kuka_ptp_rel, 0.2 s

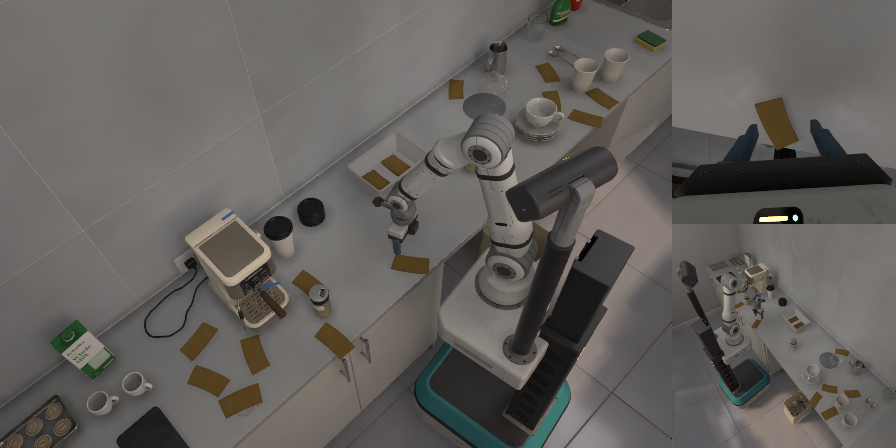R joints -10 11 140 -1 29 1, 380 58 92, 0 -1 -100, 18 -98 1, 74. Torso joints 543. Base. Camera -223 855 1534, 45 -40 -80, -76 -65 -11

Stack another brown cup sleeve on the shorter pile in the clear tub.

PTP_REL {A1 -2.38, A2 1.31, A3 1.95, A4 0.94, A5 -3.46, A6 -6.32}
